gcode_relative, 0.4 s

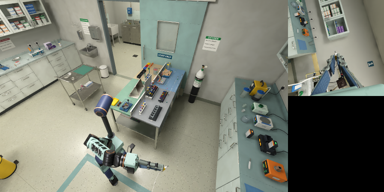R 655 -1 1702, 89 46 0, 0 0 100, 10. Base. Camera 730 -214 2427, -45 57 -69, 79 61 -2

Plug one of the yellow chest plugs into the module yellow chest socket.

G91 G1 X0.0 Y0.0 Z0.0 A0.0 B0.0 C0.0 S0.0
M100 (base) 96.2 34.9 5.6
